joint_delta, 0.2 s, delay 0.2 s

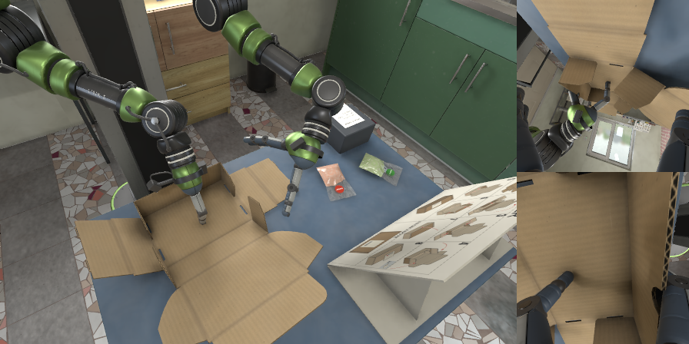R joints -41 -1 79 -33 -51 -123, 427 14 17, 1 0 -100, -100 2 -1, 85, tips 0 -51 145, 12 51 146, -12 53 146. L joints 18 7 71 56 -70 162, 494 170 102, -21 -77 -60, 98 -12 -18, 126, tips 0 103 127, 12 -102 129, -12 -102 129. Torso joints 759. Base. Camera 852 -83 640, -53 36 -77, 53 85 3

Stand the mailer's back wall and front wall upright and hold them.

R510515472527497480498t500500501i500497500m500496501 L492535385528545429500t500487509i500513508m500513508 T499 B500500500
